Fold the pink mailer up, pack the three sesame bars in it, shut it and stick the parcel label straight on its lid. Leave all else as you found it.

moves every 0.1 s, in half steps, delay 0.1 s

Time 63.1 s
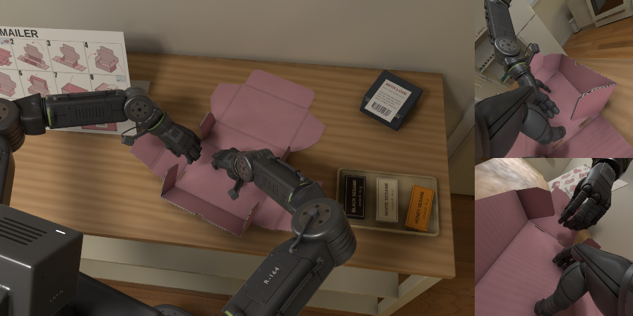C563 R477786380499600502427498568070t512498604i518580605m503581605r489581602l477582589e525701311 L450768388501600504412499547023t512478604i517443606m504443605r490443602l477440592e364705374

Rt500501501 L557454625491498505500e628498508
Rt501501501 L556492621492500503500e649520498
Rm502497501 L545518596495500502500
L526526555497500501500
Rm502496501 L511518525
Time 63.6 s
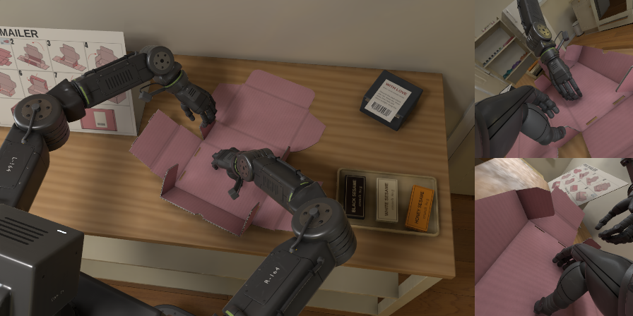C563 R477786380499600501427499568070t512498604i518580605m504581605r489581602l477582589e525701311 L460763411498600497412500547024t512478604i517442606m504443605r490442602l477440592e392706374

R499510493m501496501
hold
Rt500500501
hold
Rt501500500 L500510500t500499500i500502499m500501500r500503500l500504500
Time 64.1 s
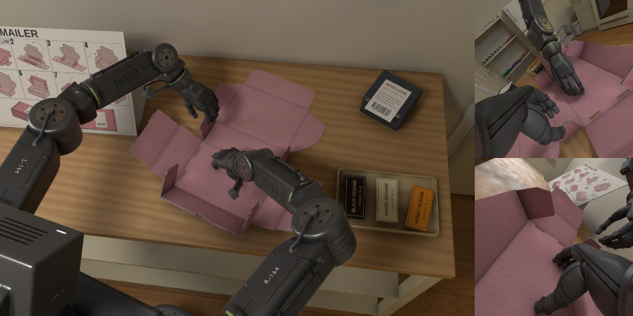C563 R477786380500600501427499568069t512499605i518580605m503581605r489581602l477582589e525701311 L461765413498600498411499547024t512478604i517442606m504443605r490442602l477440592e394706373

L502530505500502500500t501495499i500504499
Rt501502500i500498500m500497500 L503546508500504500500t500498500i500503500r500501500l500502500
Rt501509501i500495501m500496500 L503550503i500500501r499501500l501501500
Rt501511501i500494501 L501538498t500494499i500502500m500502500
Rt501508501i500497501m500497501 L499520497t500501500i500501500m499500500
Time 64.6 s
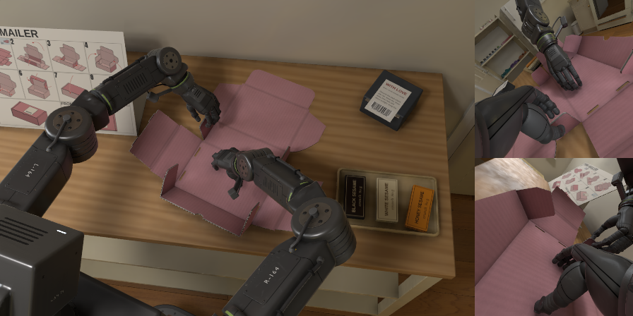C563 R477786380500600501427500568068t512499605i518578605m503582605r489581602l477582589e525701311 L461772414498600497412500548019t513476604i517445606m504444605r490445602l477443592e401711370

Rt501505501i500499501 L497508497t501495499i500504499m500501500
Rt501502500 Lt500502501i500501500m500502500
Rt501502500 Lt500498501i500504500m500504500r500504500l500505500
Rt501507501i500497500 Lm500504500
Rt501513501i500495500m500495500 Lt500496500i500504500m500504500r500504500l500506500
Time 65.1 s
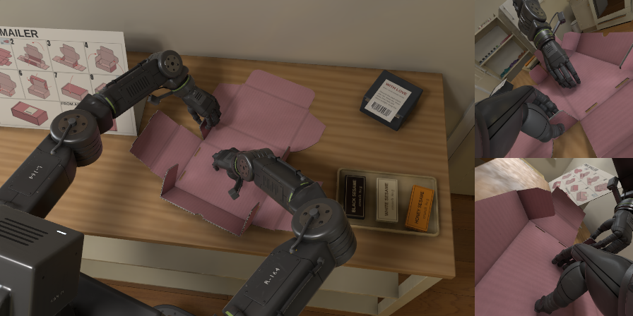C563 R477786380500600501427499568067t512500605i517578606m503582605r489581602l477582589e525701311 L461774414498600498412499548013t513473604i517449605m503447605r489447602l477446592e403712369

Rt501512501 Lt500495500i500505500m500504500r500504500l500506500
Lm500504500r500504500l500506500
Rt501510500i500496500 Lt500496500i500505500m500505500r500504500l500506499
Rt501506500i500498500m501498500 Lt500496500i500505500m500505500r501505500
Rt501503500i500499500m501499500 Lt500495500m500505500r500505500
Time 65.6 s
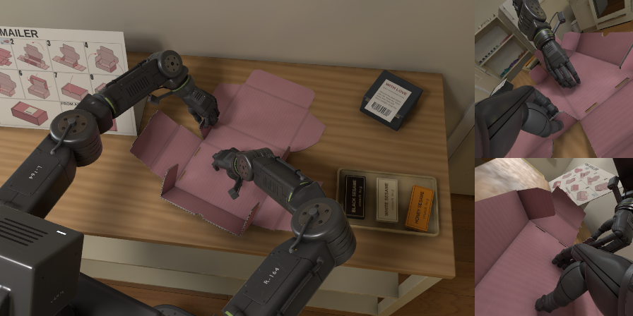C563 R477786380500600500427500568064t512502605i517577606m503579605r489581602l477582589e525701311 L461774414498600498412499548002t513468605i518454606m503453605r489453602l477455592e403712369

Ri501500500 Lt500498499i500502499m500500499r500506500l500502500
Rt501501500i500501500m500500501 Lt501492497i500504498m500500499l500502500
Rt501500500 Lt501485494i499506497m500501499r501502499
Lt502482493i499507497m500503499r501503499
Rt501499500i500502500 L496498494505500498500t501484493
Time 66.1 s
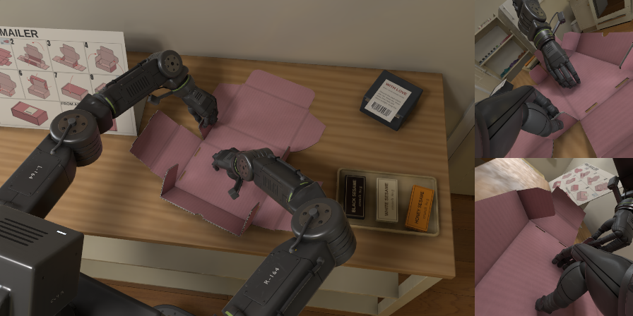C563 R477786380500600500427500568064t512501605i517578606m503579605r489581602l477582589e525701311 L461774414498600498412499548000t513468605i517456605m503455605r489456603l477458591e403712369

Rm500501500 L493496486511500494500
L485494474520500489500t501485494r501504498
Rt501498500 L479492463527500483500e367482525
L477494453530500482500e374482515
L476500450527500483500e396482507
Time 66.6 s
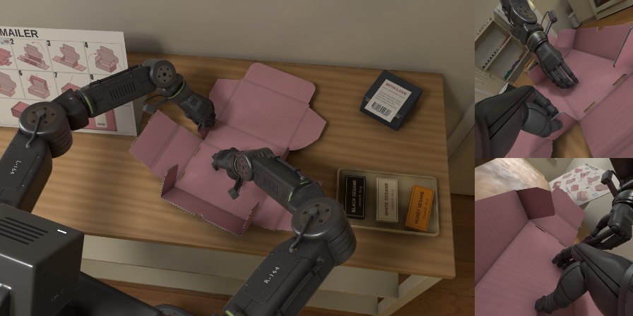C563 R477786380500600500426500568066t512500605i518579606m504579604r489581602l477582589e525701311 L459773410505599513412498548000t512467604i517456605m503456604r489457603l476458591e381709374

L478504451518500488500
L481510454
L483518458t504485494i500508497r500502499
Rm499501501 L485524461
L486532463495500502500
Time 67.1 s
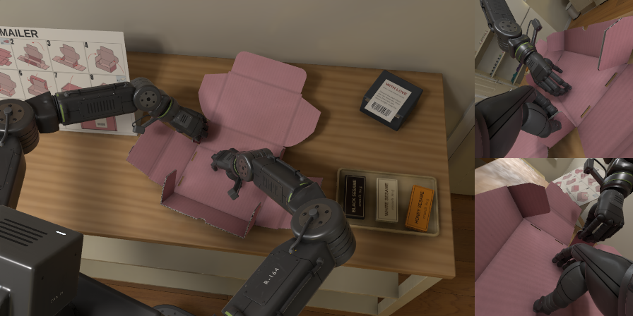C563 R476786379500600500426500568068t514499605i518580606m504580604r489581602l477582589e525701311 L456773403511597522412499548000t509467604i517456605m503456604r489457602l477458591e370707374

L485538465
L487544470t507485495
L491548476
L495546481497500503500
L497538488497500503500
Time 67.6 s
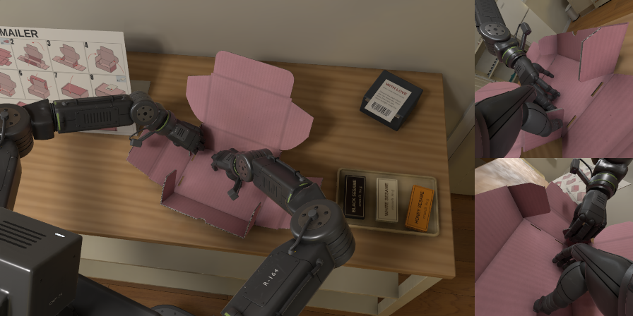C563 R476786379500600501426500568068t513499605i518580606m504580605r489581602l477582589e525702311 L454780396510597520412499548000t514466604i518455606m503456604r489458602l477458591e367710373

R502504501 L499530493t502487495i499510496r501502499
R501492503498504499500 L498522499
R502466505t499505501i500493500m499497501r500490500l500492503 Lt500488495i499511495
R501428503500504500500t500510501i500491500m500495500e508440497 L499510502
R507400484503498497500t500516501i500489500m500493500e522418479
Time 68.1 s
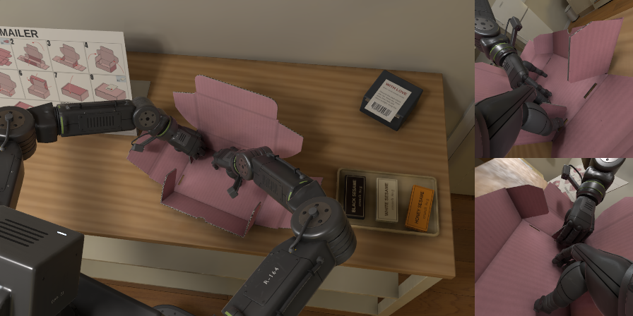C563 R477783380500600500428500569064t513501605i517576606m503579605r489576602l476578591e525700311 L454783395509598519412499548000t515465604i517454606m503456604r490458602l477458591e368712373

R519394456511490494500t500498499i500501500m500499500r500499500l501496500e535404459 Lt499488496
R534404427518482488500t500498499i500498500m500495500r500496500l500492500e551412433
R548414405522476484500t500501499i500494500m500491500r500490500l500489500e568436403
R554430392523474482500t500508499i500490499m500488500r500488500l500489500e581474378
R555448389522474484500t500510500i500489500m500488500r500493500l500496500e583512364 Lt499488495m500503499r500501500
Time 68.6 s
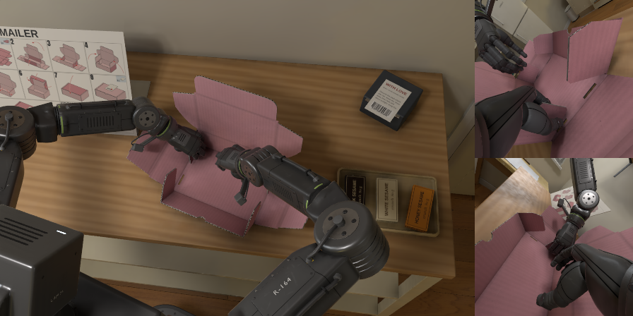C563 R483763369507599512421498561048t513508605i517568606m503569605r489566602l477565592e533681301 L453783395510598519412499548000t515465604i516454605m503456604r490458602l477458591e368712373

R552478396518476484500t500511500i500494500m500495500r500494500l500497500e571540372
R545514413515480487500t500504500i500495500m500495500r500497500
R532532437508486491500t500504500m500496500l500498500
R518528464i500497500m500499500
R505514485t500508498i500495499m500498499 Lt498488495
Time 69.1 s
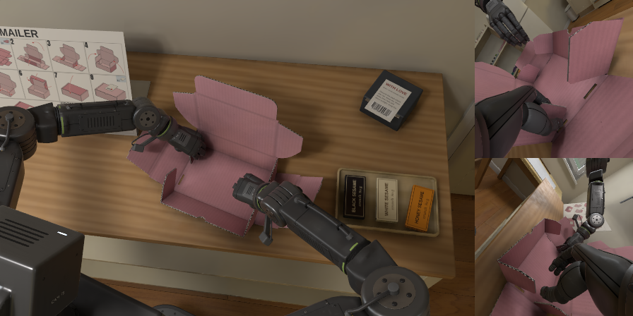C563 R493761351513596525413499549027t513518605i517558605m503559605r489558602l477560592e547686277 L454783395509598519412499548000t514465604i516454605m503456604r490458602l477458591e368712373

Rt500501500i500499500m500499500
Rt500501500i500501500
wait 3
Lt497488495
R497500501
hold
hold
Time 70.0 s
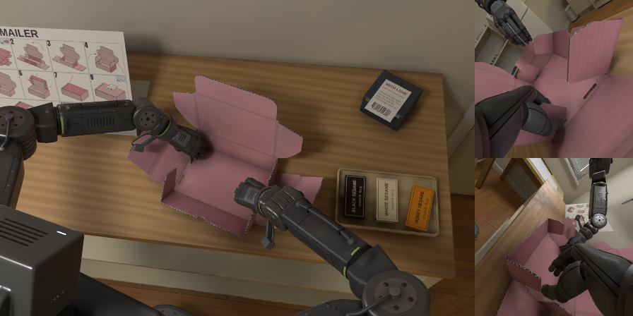C563 R493762350513596525413500548024t513521604i517557605m503558605r489558602l477560592e547687276 L454783395509598519412499548000t514465604i516454605m503456604r490458602l477458591e368711373

hold
R504524500501492498500t500502500i500497500m500497500r500497500l500497500
R511546500501486498500i500499500m500499500r500496500l500496500
R511556500500486500500t500507498i500496499m500498499
R506548501t500504500i500496500m500496500r500496500l500496500 Lt496489496m501503498
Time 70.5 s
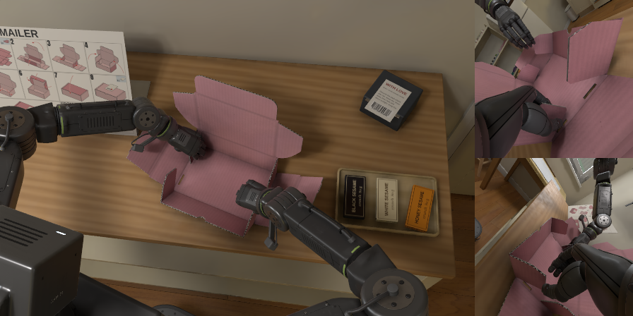C563 R494767351513596526410500544020t513523604i517556605m503556605r489555602l477557592e547689276 L454783395509598519412499548000t514465604i516454605m503456604r490458602l477458591e368712373

R501530498i500496500m500495500r500494500l500494500
R498514499t500501501i500497500
Rt500503500i500495500m500495500r500494500l501494500
Rt500504500m500495500r500494500l501494500
Rt500504500i500496500m500495500r500494500l500494500
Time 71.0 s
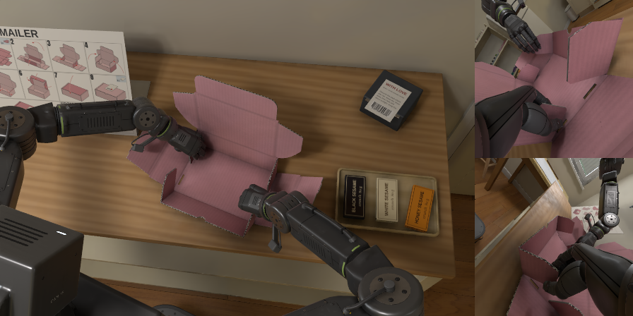C563 R495772351512596526409500542009t513528604i517550605m503550605r489548603l477549592e547692278 L454783395509598519412499548000t513466604i516455605m504456604r490458602l477458591e368711373

Rt500504500i500495500m500495500r500495500l500495500
Rt500504500i500495500m500495500
Rt499504500i500495500m500496500
Rt500502499i500499499m500499499r500497499l500497500
Rt501508497i500497498m500499499
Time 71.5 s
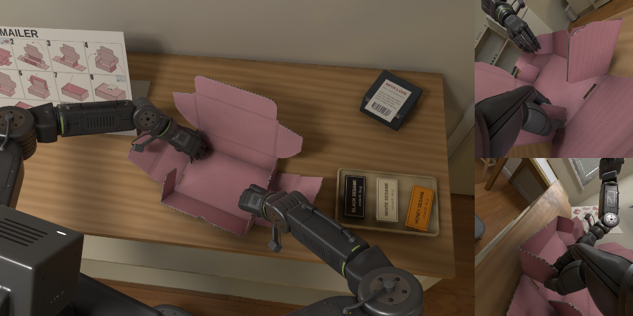C563 R495772351512596526409500542000t513531605i518544606m503544606r489542603l477544592e547692278 L454783395509598519412499548000t513466604i516455605m504456604r490458602l477458591e368711373

Rt501514494i500494497m500498498
R500500500t501515494i499493497m500497498r500499500
R501502507497500501500i499492497m500495498
R505506518495500502500t501512496
R508512527489500504500
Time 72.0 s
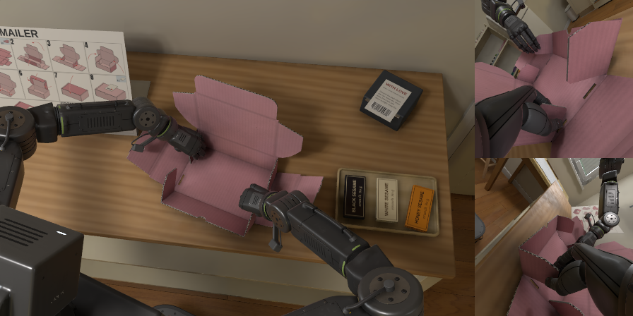C563 R495772351511596525409500542000t513533604i517544605m503545605r489540602l477541592e547693278 L454783395509598519412499548000t513466604i516455605m504456604r490458602l477458591e368711373

R509520534484500506500
R509526534481500509500
R509532534480500511500
R506536531480502511500
R503538528481502509500 L498506499503500499500
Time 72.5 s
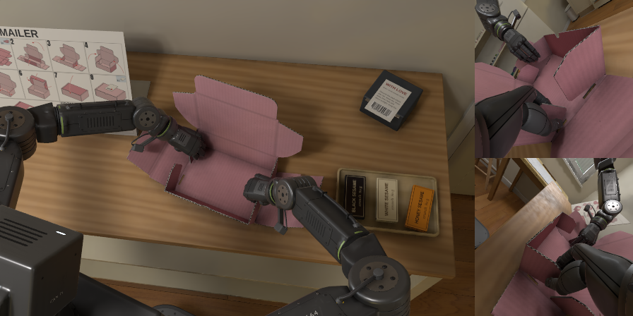C563 R497777358506599513409500542000t512533604i517544605m503545606r489540602l477541592e544698284 L453783395509598519412499548000t513466604i516455605m504456604r490458602l477458591e368711373

R503534519484500506500 L497506497514500493500
R501528512489500506500t503513495i500494498m501494496 L496508494527500488500
L494510493538500484500e472484499
R499510502497500501500 L494510493543500482500e476478500
L494510493544502480500e477486499
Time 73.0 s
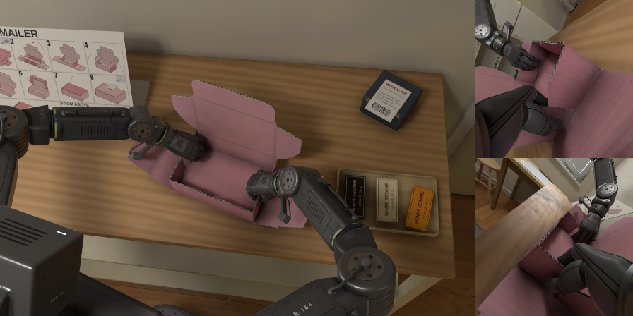C563 R497782361501600504409499542000t512533604i518544605m503545606r489540602l477541592e541705290 L453784395516593534412498547000t513466604i516455605m504456604r490458602l477458591e364710373

Rt502509497i499495498m501494497 L497510488545504478500e464524487
R499504497t501503499i500498499m500498499 L497510486543504477500t497488495i501510497m500503499r500503498
Rt500499500i500501500m500501500r500501500l500501500 L497508488542502479500
Rt500499500r500502500l500502500 L496508494531500485500i501508497m500502499r500502499
R499494497t500498500i500502500m500502500r500503500l500503500 Li500506498r501500500
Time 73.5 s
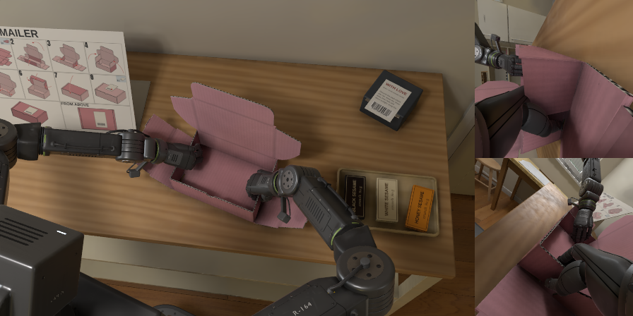C563 R497782361501600503409500542001t512532604i518545605m503546606r489540602l477541592e541705290 L454784394530575560412497548000t511468605i518457605m504457604r489459601l477458591e356716369

R501452498t500498500i500503500m500503500r500503500l500503500e506466496 Lt503484494i499508497
R505406498500502500500t500500499i500501500m500501500r500501500l500501500e514444482
R525384489504512506500t500501500i500502500m500501500r500502500l500502500e528442451
R551388474508522517500r500506500l500507500e538458418
R584410458514536528500l500505500
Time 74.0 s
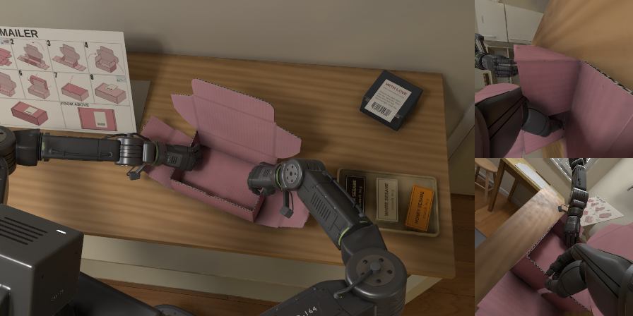C563 R500769361500600505411498545004t512531604i518547605m503548606r489543602l477545592e543698287 L453784394530573562412496547000t513468605i519456606m504457604r490458602l477458591e354720367

R608430447519548537500t501500500l500504500
R626454446524552539500
R632478448525554537500
R632514462527550534500
R622550475529544528500
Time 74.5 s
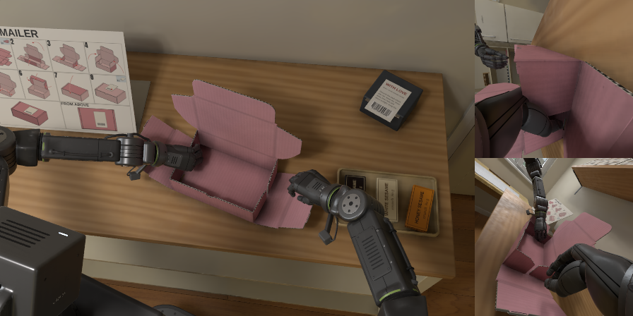C563 R522757351479595524435469569004t513531604i518548605m503549606r489549602l477550592e550700259 L454784394530573562412496547000t513468605i519456606m504457604r490458602l477458591e354720367

R588588488529532524500e486582468
R547608497525518518500e479598493
R518586499517510512500
R503550499
hold
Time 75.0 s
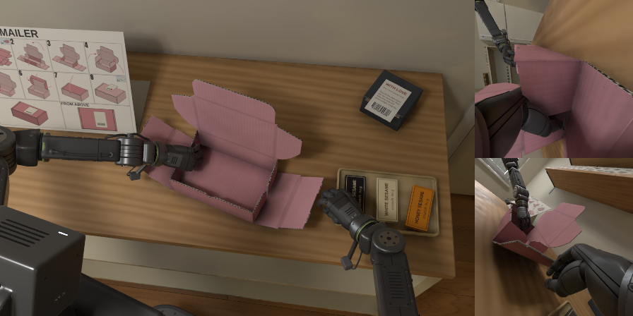C563 R536773350471585543454448571004t513531604i518548605m503549606r489549602l477550592e548715251 L454784394530573562412496547000t513468605i519456606m504457604r490458602l477458591e354720367

hold
R498500499501500498500
hold
hold
R497500501500500500500
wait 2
R485498504505500502500
R474496510508500506500t500496500i500504500m500503499r500503500l500504500
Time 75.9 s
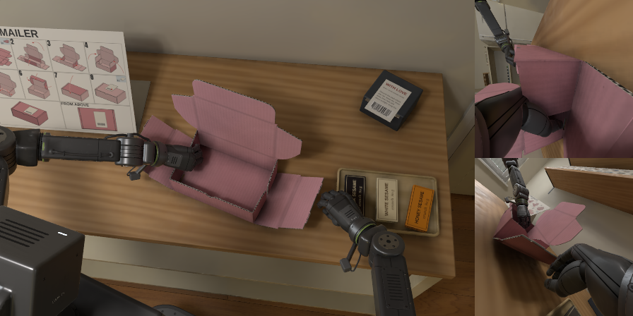C563 R536774350471585544454447571004t513531604i518548605m503549606r489549602l477550592e547717251 L454784394530573562412496547000t513468605i519456606m504457604r490458602l477458591e354720367

R466482513507492505500t500491500i500509500m500508499r500509500l501507500e492522503
R462468516502484501500t500486500i500514500m500514499r500514500l500510500e495514511
R456454520497478497500t500483500i500520500m500516500r500517500l500514500e498506519
R448450525494474493500t500482500i500518500m501519500r500513501l500517500e500502530
R439450530491474492500m501516500r500512500e500500539
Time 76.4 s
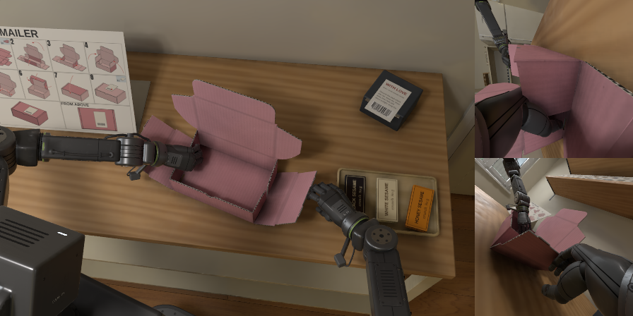C563 R530770353466583545450444566030t513518604i518562605m503561605r489562602l477560592e546720252 L454784394530573562412496547000t513468605i519456606m504457604r490458602l477458591e354720367

R434454532487474490500i500505500m501513499
R433460534488476488500m500508499l500503499
R430466535490476489500m500505500
R433476534493478490500m500502500
R435484533492480492500m500500501
